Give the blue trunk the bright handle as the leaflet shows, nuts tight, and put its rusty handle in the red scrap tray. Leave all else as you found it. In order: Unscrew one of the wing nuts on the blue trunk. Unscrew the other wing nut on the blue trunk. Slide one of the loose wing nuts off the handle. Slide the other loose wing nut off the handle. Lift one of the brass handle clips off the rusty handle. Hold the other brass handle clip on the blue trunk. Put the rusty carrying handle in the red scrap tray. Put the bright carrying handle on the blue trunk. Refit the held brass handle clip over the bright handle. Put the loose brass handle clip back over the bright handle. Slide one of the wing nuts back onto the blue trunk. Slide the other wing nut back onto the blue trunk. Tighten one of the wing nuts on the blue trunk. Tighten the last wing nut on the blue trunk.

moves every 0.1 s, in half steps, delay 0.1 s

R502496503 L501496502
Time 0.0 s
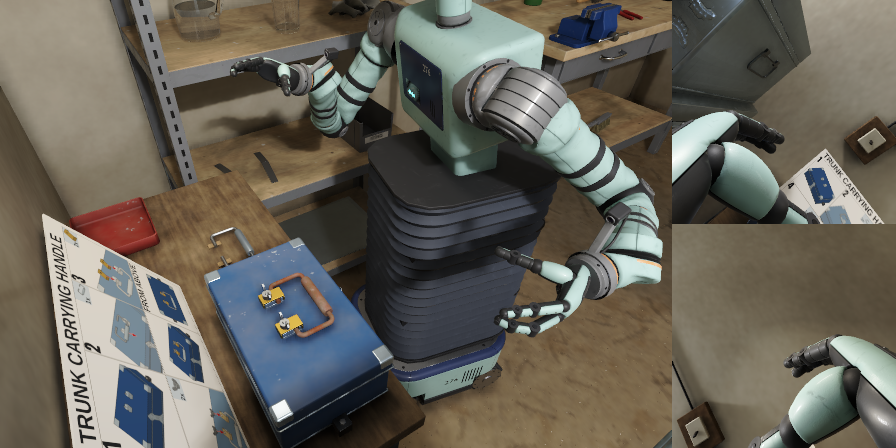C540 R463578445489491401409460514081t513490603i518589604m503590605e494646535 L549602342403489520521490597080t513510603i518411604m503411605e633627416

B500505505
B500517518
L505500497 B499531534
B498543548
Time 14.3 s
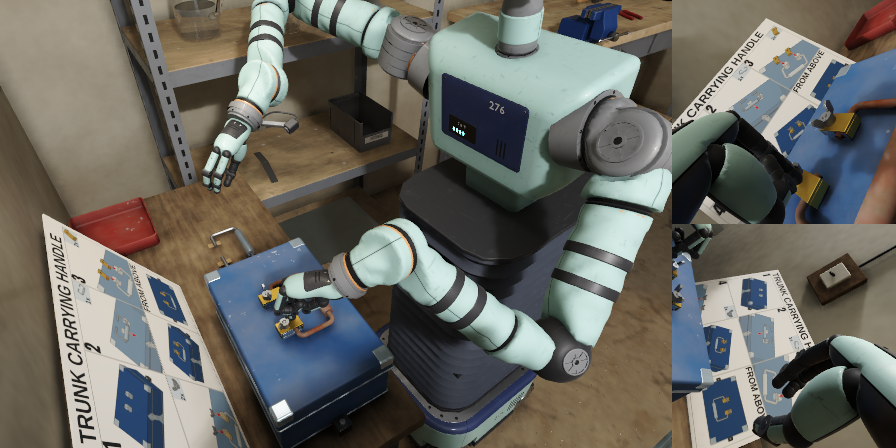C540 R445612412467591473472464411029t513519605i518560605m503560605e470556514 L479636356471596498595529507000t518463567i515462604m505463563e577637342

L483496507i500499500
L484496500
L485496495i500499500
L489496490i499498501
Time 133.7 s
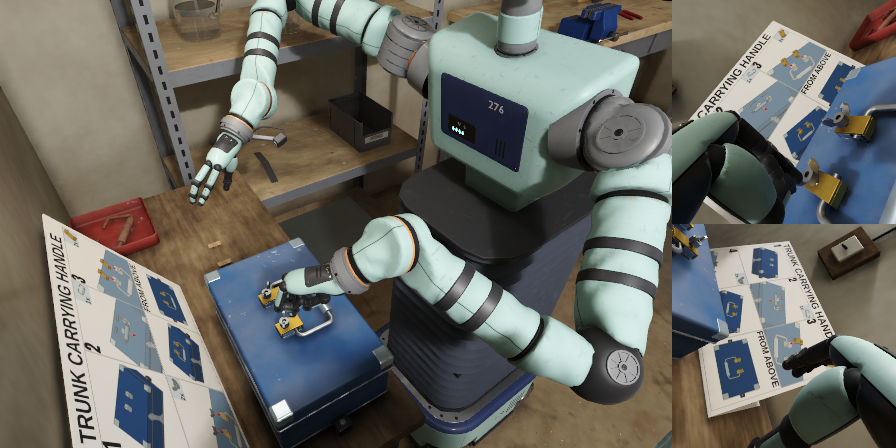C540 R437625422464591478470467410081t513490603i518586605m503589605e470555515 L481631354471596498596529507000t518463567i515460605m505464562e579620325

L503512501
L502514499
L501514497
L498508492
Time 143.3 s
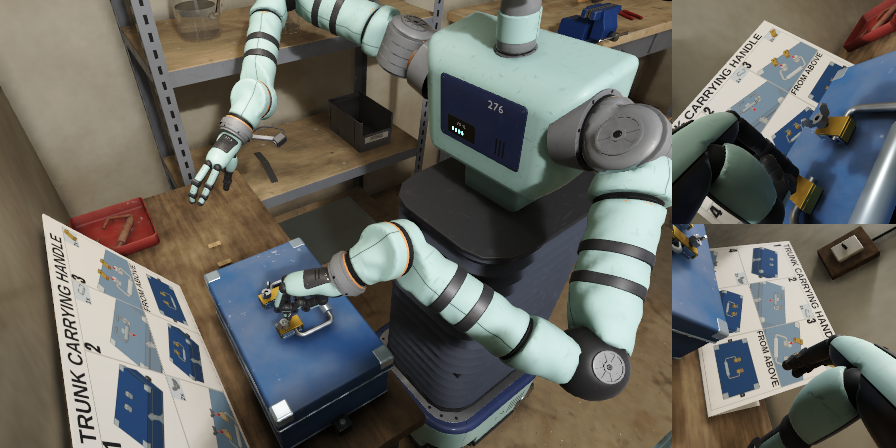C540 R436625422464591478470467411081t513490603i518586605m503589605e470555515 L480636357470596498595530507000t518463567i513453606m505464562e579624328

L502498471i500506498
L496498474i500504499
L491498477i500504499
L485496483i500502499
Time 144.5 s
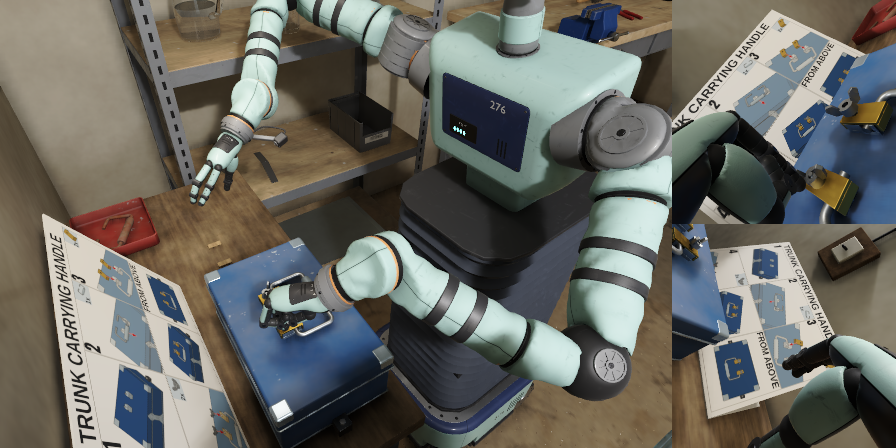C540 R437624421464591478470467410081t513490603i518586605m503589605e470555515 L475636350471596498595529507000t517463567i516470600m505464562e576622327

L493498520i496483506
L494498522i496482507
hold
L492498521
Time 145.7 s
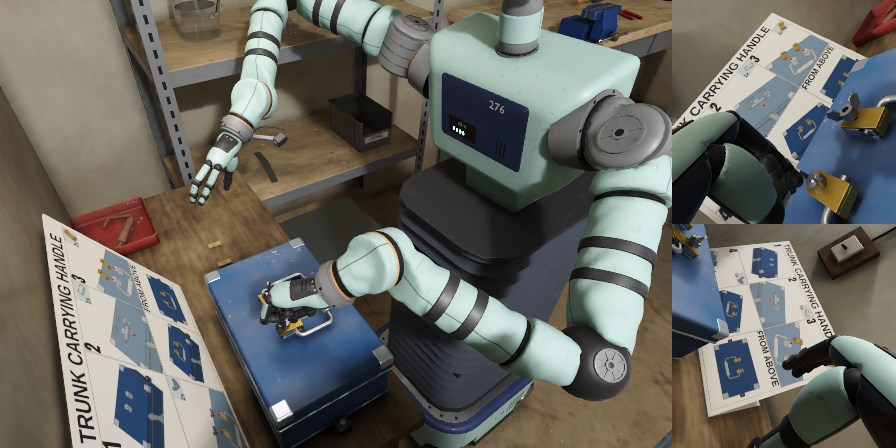C540 R437625422464591478470467411081t513490603i518586605m503589605e470555516 L475634351471596498595529507000t518463567i515463602m505464562e576622327

L492478542i498491503
L488486558i499498501
L488494563i501504499
L492496553i501505499
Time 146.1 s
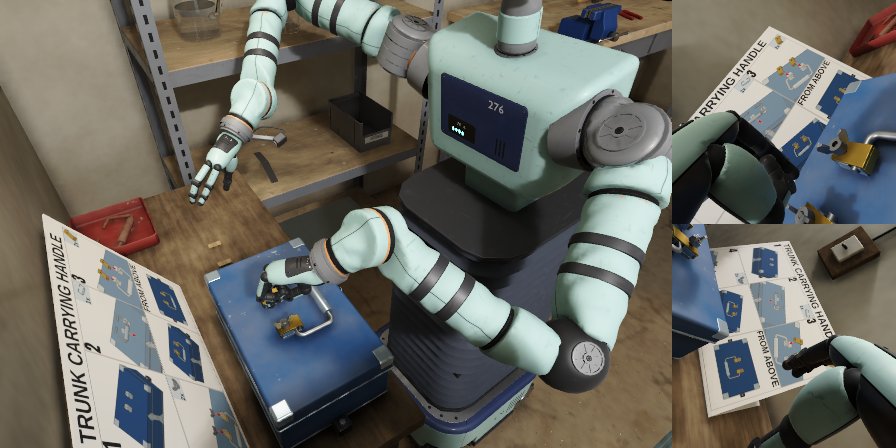C540 R436625422464591478470467411081t513490603i518586605m503589605e470555515 L473631360471596498595529507000t518463567i514455606m505464562e571621329

L494496538
L499498522
Li500501500
L503496501i500501500
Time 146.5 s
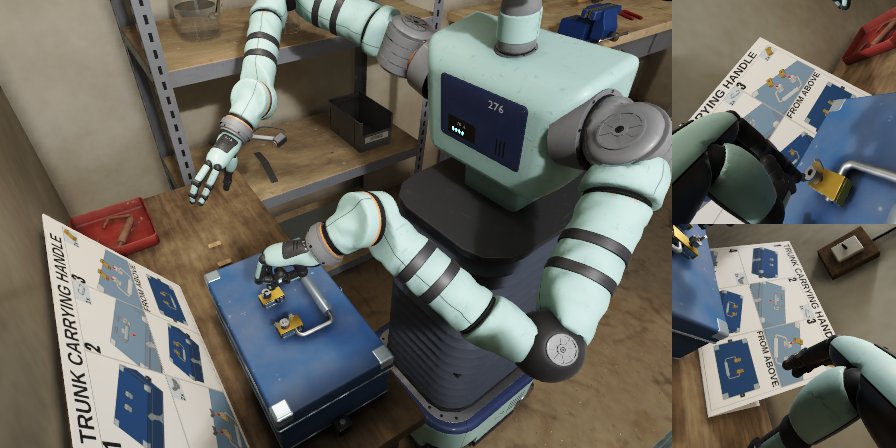C540 R436625422464591478470467410081t513490603i518586605m503589605e470555515 L472631367471596498595529507000t518463567i515459605m505464562e566623334

hold
L502498499
L502504499
L503512501
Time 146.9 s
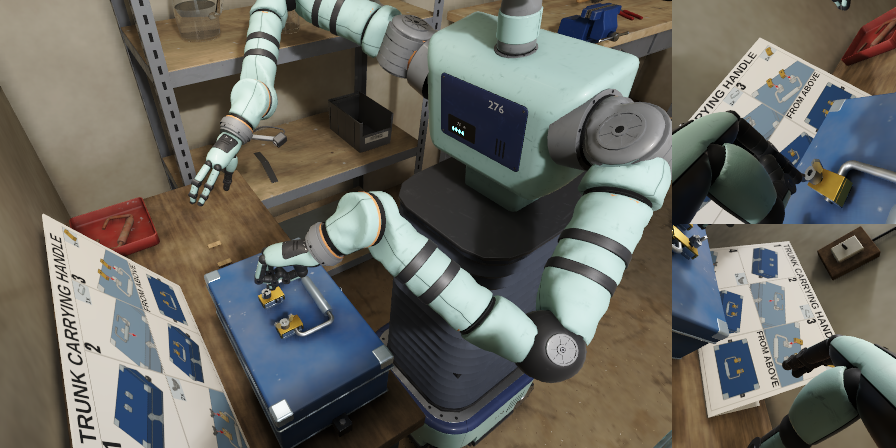C540 R436625422464591478470467410081t513490603i518586605m503589605e470555515 L472632367471596498595529507000t518463567i515460605m505464562e566623334

L504516500
L503514498
L496506493
L490500487
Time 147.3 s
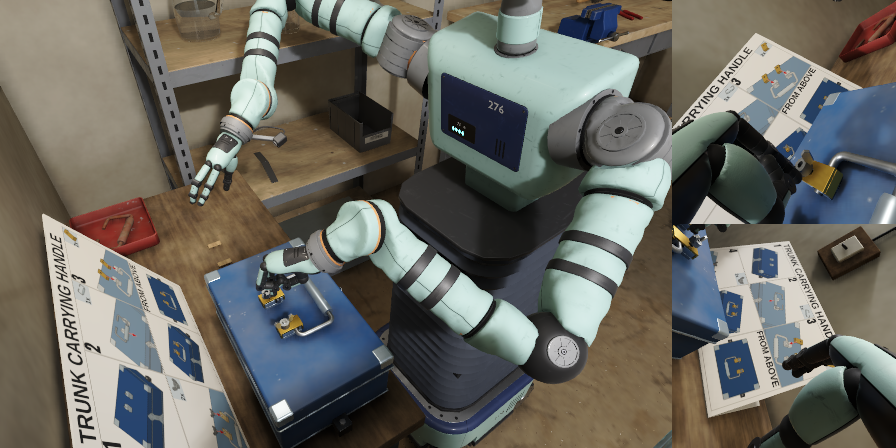C540 R437625422464591478470467410081t513490603i518586605m503589605e470555515 L471635367471596498595529507000t518463567i515460605m505464562e568624334

L486496488
L484496493
L483498498
L483498503
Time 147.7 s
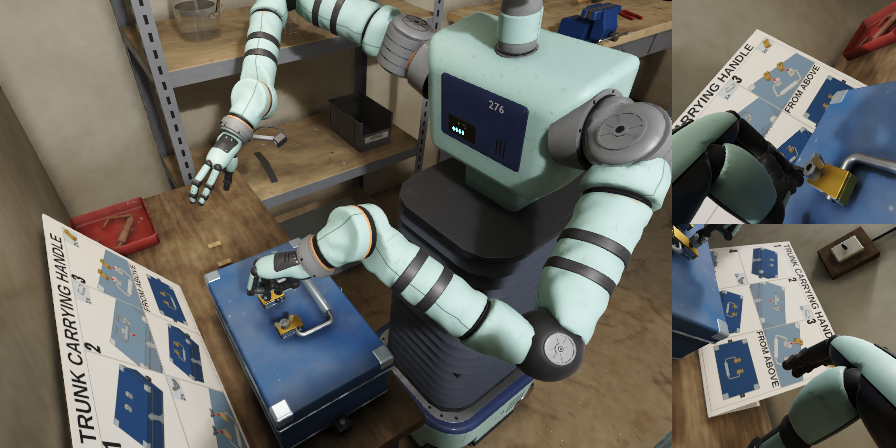C540 R437625422464591478470467410081t513490603i518586605m503589605e470555515 L468635365471596498595529507000t518463567i515464603m505464562e566623334

L489498509
L493498516i499495502
L497496518i499495502
L500496521i499495502
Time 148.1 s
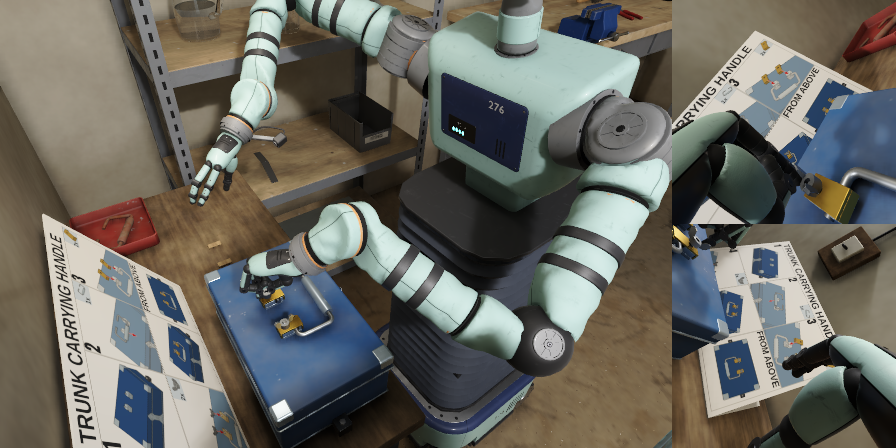C540 R437625422464591478470467410081t513490603i518586605m503589605e470555515 L465635367471596498595529507000t518463567i515461604m505464562e563623336

L506498522i499496501
L510498522e497500502
L517496520
L519496517
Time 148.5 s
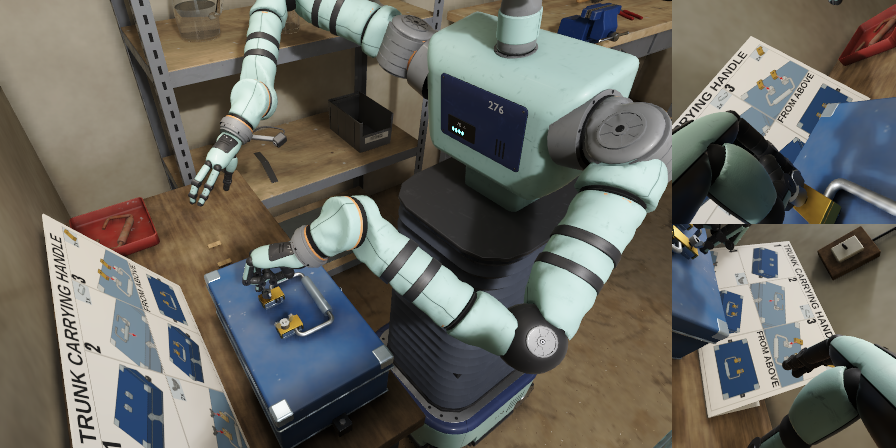C540 R436625422464591478470467410081t513490603i518586605m503589605e470555515 L466635371471596498595530507000t518463567i514457605m505464562e562623337

L522498510
L523498503i500501500
L519496496
L517498490i500503499
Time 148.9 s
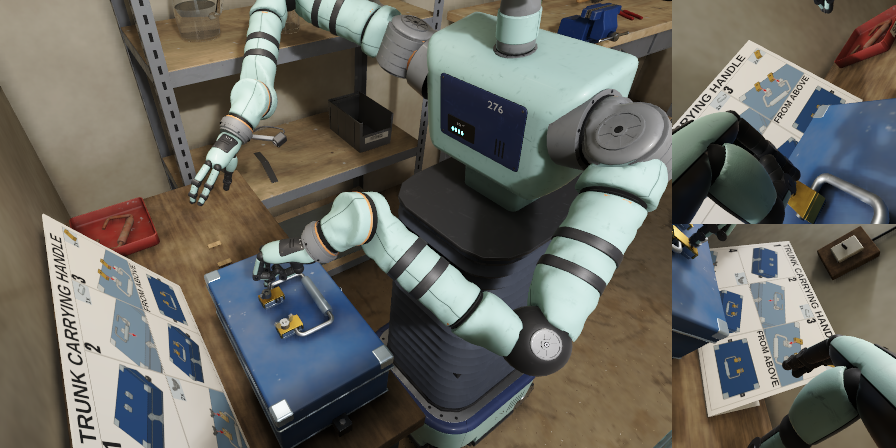C540 R436625422464591478470467411081t513490603i518586605m503589605e470555515 L470635373470596498595530507000t518463567i514456606m505464562e564625337

L514498485
L509496481
L504496479
L497498476
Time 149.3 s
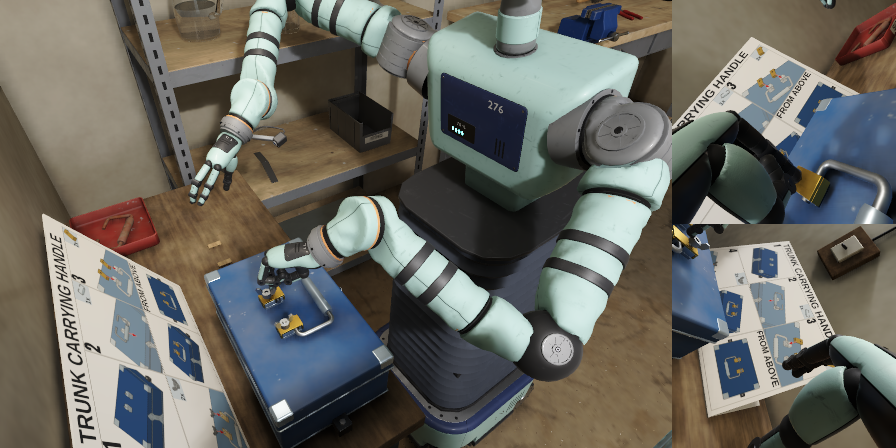C540 R436625422464591478470467411081t513490603i518586605m503589605e470555515 L472635370471596498595529506000t518463567i514458605m505464562e567625335

L493498476i500501500
L490496478i500501500
L485496483
L484498489
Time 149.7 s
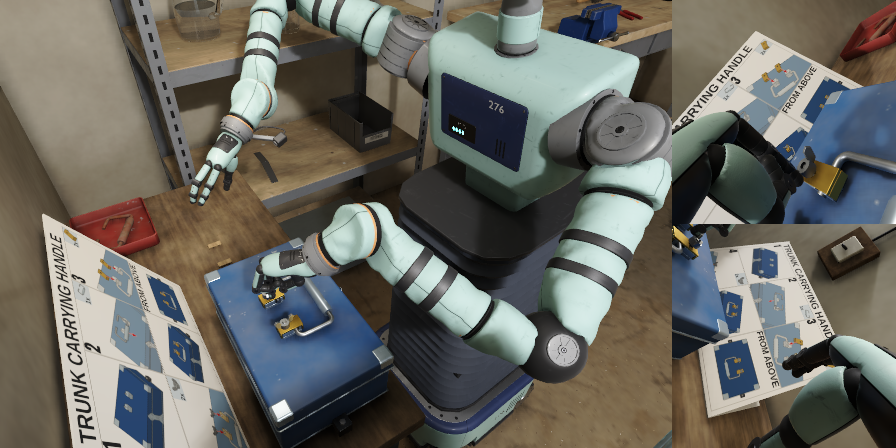C540 R437625422464591478470467410081t513490603i518586605m503589605e470555515 L470635366471596498595529507000t518463567i515464603m505464562e567624334

L485498497
L484496505
L486496508i499496501
L491496512
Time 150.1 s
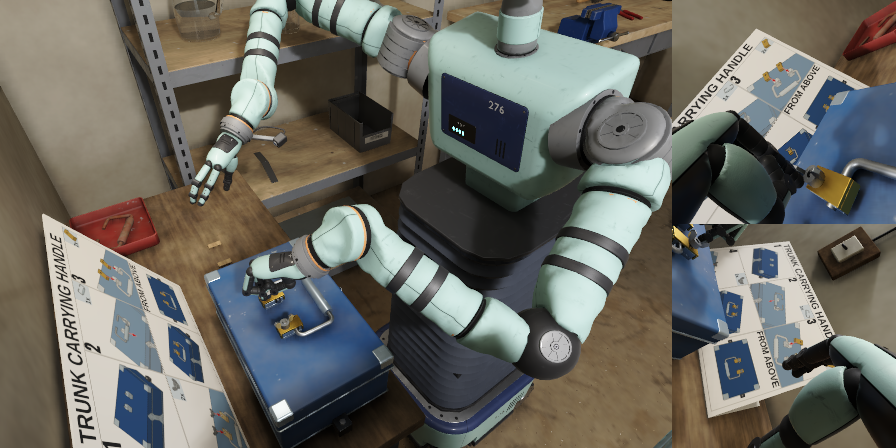C540 R437625422464591478470467410081t513490603i518586605m503589605e470555515 L467636365471596498595529507000t517463567i515465603m505464562e565622335

L497498518i499497501
L500496523i499496501
L505496525i499496501
L511498523i499495501
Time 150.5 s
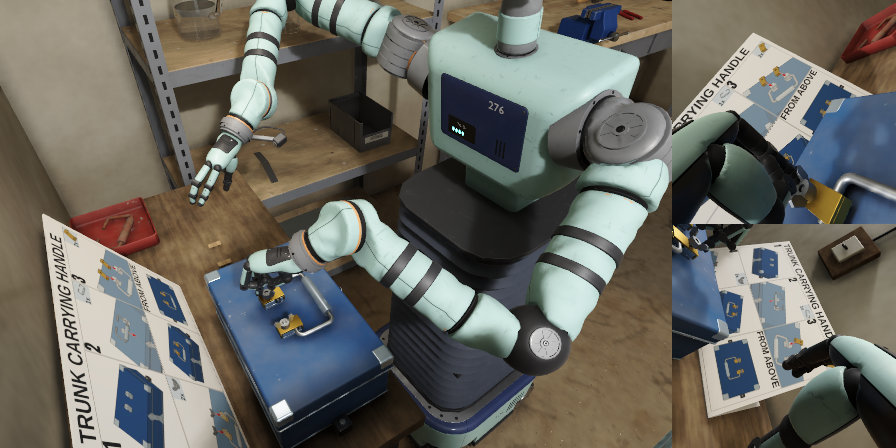C540 R436625422464591478470467410081t513490603i518586605m503589605e470555515 L465636369471596498595529507000t517463567i515461604m505464562e563623337

L515498521i499495502
L519496517
L520496511i500499500
L521498504i500501500
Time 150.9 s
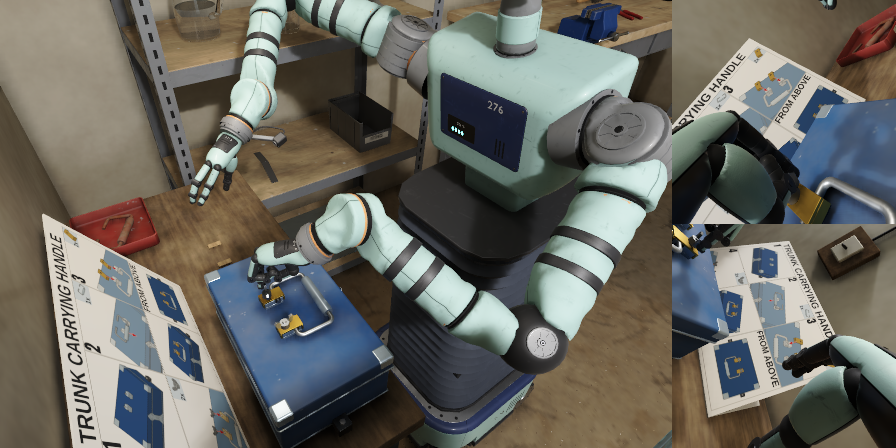C540 R436625422464591478470467411081t513490603i518586605m503589605e470555515 L468636372471596498595530507000t518463567i513453607m505464562e563625338

L520498498i500503499
L517496493i501505499
L514496485
L509498481i501507498
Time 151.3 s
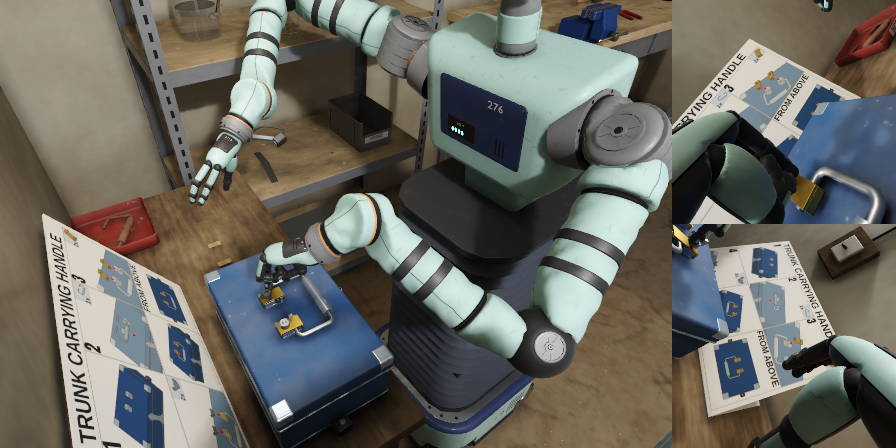C540 R436625422464591478470467411081t513490603i518586605m503589605e470555515 L471636372471596498595530507000t518463567i513452607m505464562e565626337

L504498475
L501498469i500506498
L495498473i500503499
L490498476i500502500
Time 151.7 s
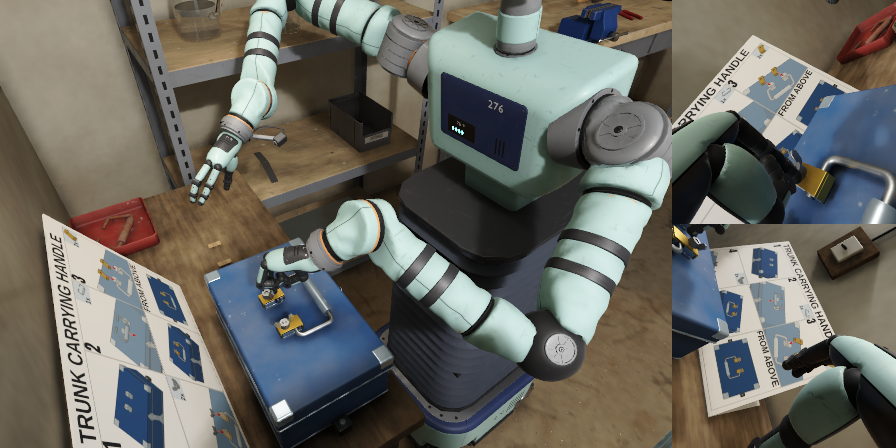C540 R437625422464591478470467411081t513490603i518586605m503589605e470555515 L471636368471596498595529506000t518463567i515461604m505464562e567625335

L486496485i500501500
L483496491
L482496497i500501500
L485498502
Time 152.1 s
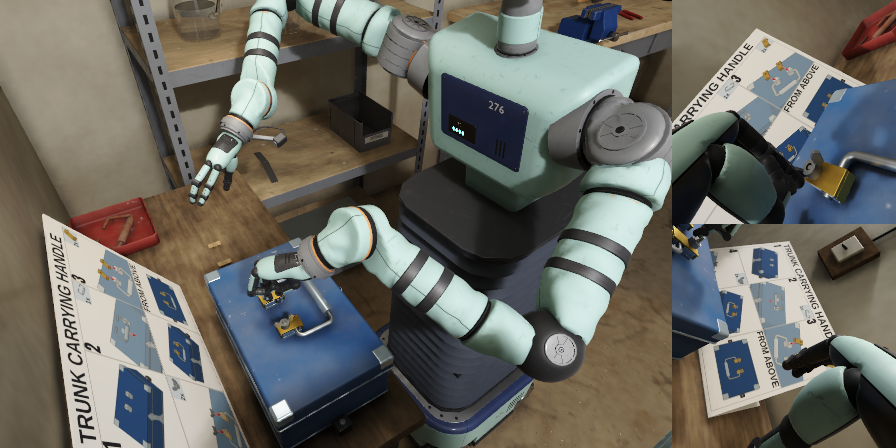C540 R437625422464591478470467410081t513490603i518586605m503589605e470555515 L468636365471596498595529507000t517463567i516466602m505464562e566623334

L488498507i499498501
L491498512i499495502
L495498519i499494502
L498498524
